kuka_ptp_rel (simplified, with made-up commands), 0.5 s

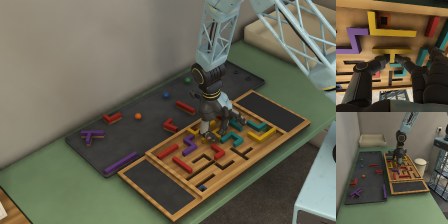R joints -1 38 -18 124 14 21 84, 555 -158 66, -5 -9 -99, -35 -93 10, 9, tips 0 -17 176, 30 101 173, 0 16 178, -30 102 173. Torso joints 547. Base. Camera -21 1083 1231, 42 -67 -61, -88 -48 -7

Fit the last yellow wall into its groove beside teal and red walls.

PTP_REL {A1 1.06, A2 -0.52, A3 1.06, A4 1.05, A5 0.69, A6 -2.05, A7 -0.89}
GRIP(14.2)
SET_thumb({thumb_x 0.0, thumb_y -5.5, thumb_z 0.7})
SET_middle({middle_x 0.0, middle_y 8.0, middle_z 2.2})
SET_ring({ring_x 0.0, ring_y 2.4, ring_z -1.1})
